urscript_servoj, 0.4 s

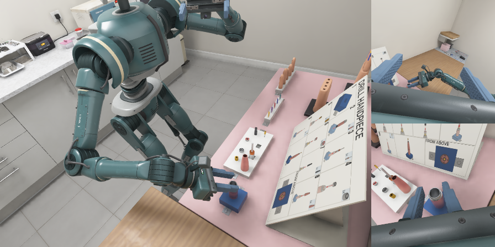R joints 7 49 -3 101 -102 51 -32, 531 -322 905, 69 49 -54, 58 -82 0, 34. L joints 67 21 -38 130 -119 58 30, 372 -69 1273, 34 -94 -7, -94 -35 6, 110. Torso joints 394. Base. Camera 661 -654 1471, -44 60 -67, 87 46 -16
servoj([0.1171, 0.8528, -0.0455, 1.7667, -1.7852, 0.8855, -0.5609]) # right
rq_move(176) # right
servoj([1.1684, 0.3700, -0.6656, 2.2634, -2.0806, 1.0133, 0.5226]) # left
rq_move(0) # left
set_torso([0.394])
set_base([0.000, 0.000, 0.0000])

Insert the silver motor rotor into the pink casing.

servoj([0.1414, 0.8525, -0.0715, 1.8878, -1.8980, 0.9207, -0.3890]) # right
servoj([1.1685, 0.3706, -0.6650, 2.2630, -2.0795, 1.0131, 0.5222]) # left
